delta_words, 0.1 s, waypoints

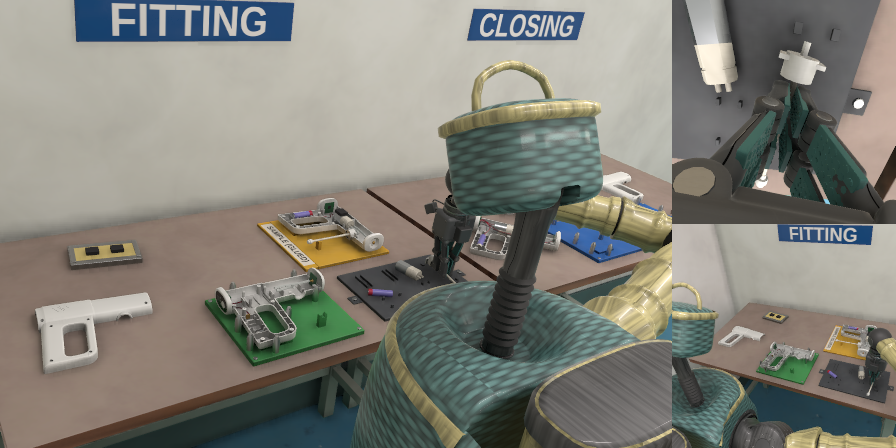R 350 756 1379, -2 100 5, 90 -1 44, 4. Camera 791, 5 44 90, 99 -12 0

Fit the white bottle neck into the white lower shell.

R left 2 up 19 near 2 tipaway 0 close 3
